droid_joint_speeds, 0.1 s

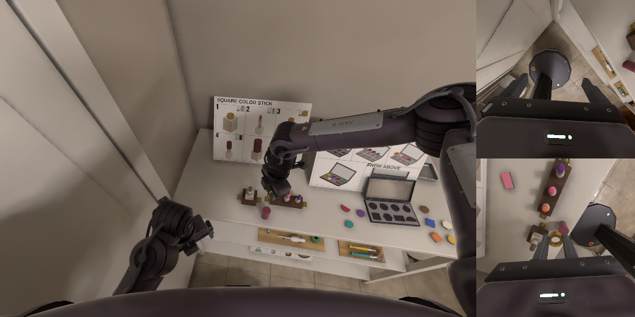R joints 91 24 -126 90 -55 1 -134, 471 -125 977, 1 0 -100, -93 -36 -1, 27. L joints -25 13 -23 132 6 -104 53, 284 131 1014, 0 -1 -100, 53 -85 0, 110. Torso joints 930. Base. Camera 129 -1 1634, 61 -1 -80, -1 -100 0

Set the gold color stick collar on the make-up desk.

[-0.14, 0.62, 0.02, 0.43, 0.02, -0.37, -0.27, 1.00, 0.05, -0.01, 0.00, 0.10, 0.00, -0.15, 0.00, 0.00, -0.046, 0.000, 0.000, 0.00]
